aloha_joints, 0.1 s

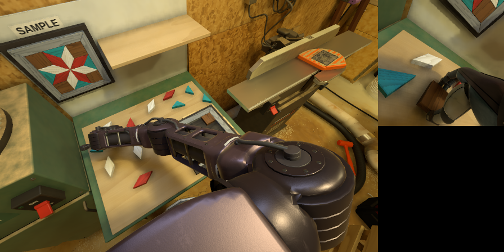R joints 53 -8 -83 43 16 -66 89, 569 75 27, 0 0 -100, 94 -34 0, 49, tips 13 8 105, 20 69 105, 5 69 105, -8 34 52, -17 33 47. Torso joints 710. Base. Head -32 58. Camera 110 -37 676, 45 -28 -85, -53 -85 0
[0.924, -0.146, -1.444, 0.750, 0.280, -1.159, 1.554, 0.60, 0.013, 0.008, 0.105, 0.020, 0.069, 0.105, 0.005, 0.069, 0.105, -0.008, 0.034, 0.052, -0.017, 0.033, 0.047, 0.710, 0.000, 0.000, 0.000, -0.557, 1.013]

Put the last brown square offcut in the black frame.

[0.925, -0.144, -1.443, 0.754, 0.280, -1.163, 1.554, 0.42, 0.014, 0.024, 0.103, 0.019, 0.060, 0.104, 0.005, 0.059, 0.103, -0.008, 0.034, 0.051, -0.017, 0.033, 0.045, 0.710, 0.000, 0.000, 0.000, -0.557, 1.013]
